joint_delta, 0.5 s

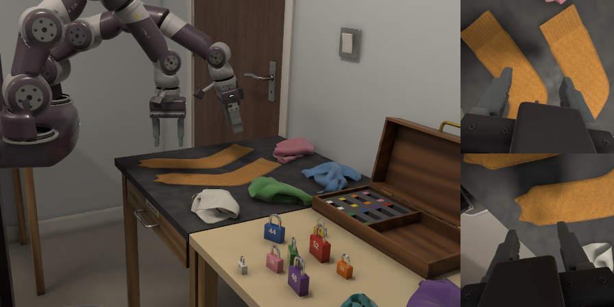R joints -16 17 19 108 0 35 -65, 407 -93 934, 1 0 -100, 99 -16 1, 55. L joints -18 48 9 62 -8 48 25, 617 31 940, 25 2 -97, 5 -100 -1, 68. Torso joints 674. Base. Camera 314 -1503 1363, 18 93 -31, 98 -18 2

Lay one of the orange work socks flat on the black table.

R497546519477500459503497 L475614486389421431592484 B500500500
